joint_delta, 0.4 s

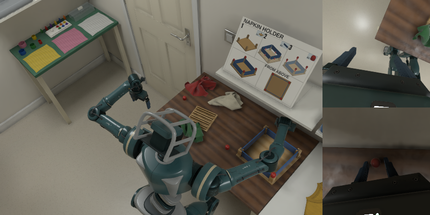R joints 85 36 -100 46 -88 48 8, 710 -363 779, 51 2 -86, 6 -100 1, 44. L joints 121 91 -95 118 -78 113 -150, 310 420 959, 0 1 -100, 0 -100 -1, 110. Torso joints 266. Base. Camera -430 -529 2369, 43 45 -78, 59 -80 -14

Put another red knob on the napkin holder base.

R499503501504499495502460
